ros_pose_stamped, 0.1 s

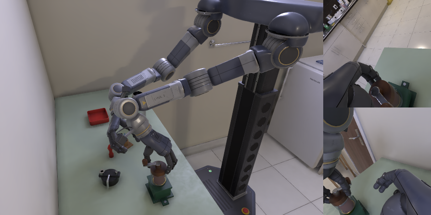R 602 81 995, -36 74 -57, 90 44 0, 56, tips 15 11 124, 24 82 125, 6 82 125, -10 40 66, -22 39 60. L 549 213 978, 0 0 -100, 73 -69 0, 49, tips 17 -15 125, 25 -79 125, 6 -78 125, -10 -42 56, -22 -42 51. Base. Camera 795 709 1575, -38 -75 -54, -89 45 1
right_pose: {position: {x: 0.6024, y: 0.0806, z: 0.9950}, orientation: {x: -0.470, y: -0.752, z: -0.245, w: 0.393}}
right_gripper: {position: 0.0563}
right_thumb: {thumb_x: 0.0153, thumb_y: 0.0111, thumb_z: 0.1243}
right_index: {index_x: 0.0236, index_y: 0.0823, index_z: 0.1254}
right_middle: {middle_x: 0.0065, middle_y: 0.0825, middle_z: 0.1249}
right_ring: {ring_x: -0.0097, ring_y: 0.0402, ring_z: 0.0661}
right_little: {little_x: -0.0215, little_y: 0.0390, little_z: 0.0596}
left_pose: {position: {x: 0.5489, y: 0.2130, z: 0.9781}, orientation: {x: -0.919, y: -0.395, z: -0.001, w: 0.002}}
left_gripper: {position: 0.0486}
left_thumb: {thumb_x: 0.0168, thumb_y: -0.0145, thumb_z: 0.1246}
left_index: {index_x: 0.0246, index_y: -0.0787, index_z: 0.1254}
left_middle: {middle_x: 0.0064, middle_y: -0.0776, middle_z: 0.1254}
left_ring: {ring_x: -0.0101, ring_y: -0.0420, ring_z: 0.0562}
left_little: {little_x: -0.0220, little_y: -0.0418, little_z: 0.0510}
base: {forward: 0.0000, left: 0.0000, turn_left: 0.000}

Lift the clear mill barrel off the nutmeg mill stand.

right_pose: {position: {x: 0.6020, y: 0.0813, z: 0.9952}, orientation: {x: -0.470, y: -0.752, z: -0.245, w: 0.393}}
right_gripper: {position: 0.0565}
right_thumb: {thumb_x: 0.0154, thumb_y: 0.0110, thumb_z: 0.1243}
right_index: {index_x: 0.0236, index_y: 0.0825, index_z: 0.1254}
right_middle: {middle_x: 0.0064, middle_y: 0.0831, middle_z: 0.1251}
right_ring: {ring_x: -0.0097, ring_y: 0.0398, ring_z: 0.0654}
right_little: {little_x: -0.0205, little_y: 0.0387, little_z: 0.0593}
left_pose: {position: {x: 0.5487, y: 0.2126, z: 0.9796}, orientation: {x: -0.919, y: -0.394, z: 0.000, w: 0.001}}
left_gripper: {position: 0.0339}
left_thumb: {thumb_x: 0.0189, thumb_y: -0.0446, thumb_z: 0.1174}
left_index: {index_x: 0.0228, index_y: -0.0633, index_z: 0.1226}
left_middle: {middle_x: 0.0061, middle_y: -0.0627, middle_z: 0.1214}
left_ring: {ring_x: -0.0106, ring_y: -0.0415, ring_z: 0.0568}
left_little: {little_x: -0.0216, little_y: -0.0418, little_z: 0.0509}
base: {forward: -0.0001, left: -0.0002, turn_left: 0.000}
